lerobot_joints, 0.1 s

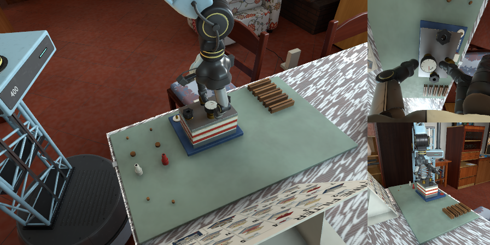R joints 17 41 17 99 -12 43 -113, 738 -42 181, -2 5 -100, -47 88 6, 50, tips 0 -38 176, 30 123 158, 0 36 178, -30 125 157. Torso joints 547. Base. Camera 719 -607 709, -9 68 -73, 100 3 -9
{"j1.pos": 16.7, "j2.pos": 41.4, "j3.pos": 16.5, "j4.pos": 99.5, "j5.pos": -11.8, "j6.pos": 42.5, "j7.pos": -113.2, "grip.pos": 33, "thumb_x.pos": 0.0, "thumb_y.pos": -37.7, "thumb_z.pos": 175.9, "index_x.pos": 30.3, "index_y.pos": 123.3, "index_z.pos": 158.3, "middle_x.pos": 0.0, "middle_y.pos": 35.7, "middle_z.pos": 177.9, "ring_x.pos": -30.3, "ring_y.pos": 124.5, "ring_z.pos": 156.8, "t1.pos": 547.2, "forward.pos": 0.0, "left.pos": 0.0, "turn_left.pos": 0.0}

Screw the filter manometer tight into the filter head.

{"j1.pos": 16.7, "j2.pos": 41.4, "j3.pos": 16.5, "j4.pos": 99.5, "j5.pos": -11.8, "j6.pos": 42.5, "j7.pos": -113.1, "grip.pos": 31, "thumb_x.pos": 0.0, "thumb_y.pos": -34.7, "thumb_z.pos": 175.9, "index_x.pos": 30.3, "index_y.pos": 125.4, "index_z.pos": 156.5, "middle_x.pos": 0.0, "middle_y.pos": 33.6, "middle_z.pos": 177.9, "ring_x.pos": -30.3, "ring_y.pos": 124.3, "ring_z.pos": 157.0, "t1.pos": 547.2, "forward.pos": -0.1, "left.pos": 0.0, "turn_left.pos": 0.0}
